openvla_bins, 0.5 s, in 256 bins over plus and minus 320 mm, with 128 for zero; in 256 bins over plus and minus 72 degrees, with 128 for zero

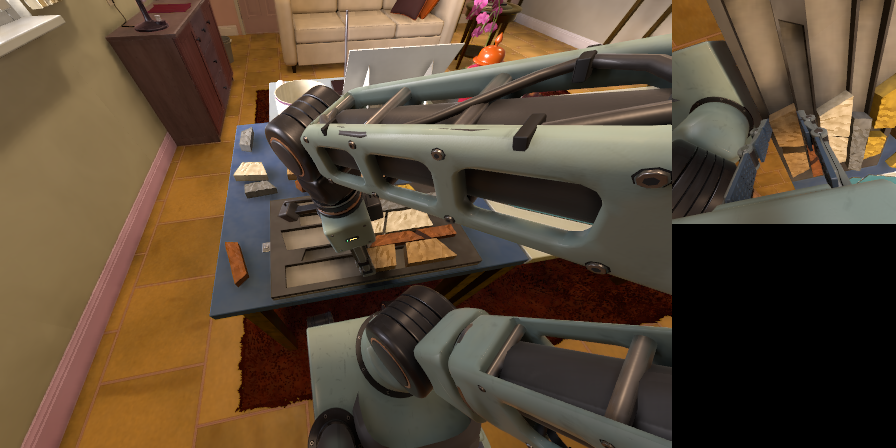R 55 62 443, 28 53 80, -18 -79 58, 46. Base. Camera 1252, 0 -59 -81

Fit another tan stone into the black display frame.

129 130 130 128 128 128 63 128 128 128
